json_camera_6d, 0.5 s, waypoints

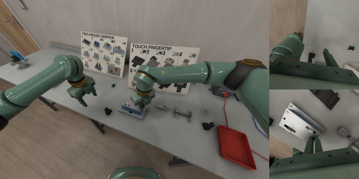R 39 91 499, -1 67 74, 88 -35 32, 7. L -241 52 492, 0 67 75, 38 -69 62, 66. Base. Head 0 48. Camera 503, 0 -67 -74
{"right": {"position": [0.039, 0.091, 0.499], "rotation": [-0.472, -0.659, 0.585, 0.881, -0.346, 0.322], "gripper": 0.007}, "left": {"position": [-0.241, 0.052, 0.492], "rotation": [-0.924, -0.286, 0.254, 0.382, -0.689, 0.615], "gripper": 0.066}, "base": [0.000, 0.000, 0.000], "head": [-0.001, 0.840]}

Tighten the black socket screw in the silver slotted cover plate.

{"right": {"position": [0.040, 0.091, 0.499], "rotation": [-0.416, -0.678, 0.606, 0.909, -0.305, 0.283], "gripper": 0.000}, "left": {"position": [-0.240, 0.052, 0.492], "rotation": [-0.924, -0.286, 0.253, 0.382, -0.689, 0.616], "gripper": 0.066}, "base": [0.000, 0.000, 0.000], "head": [0.000, 0.841]}
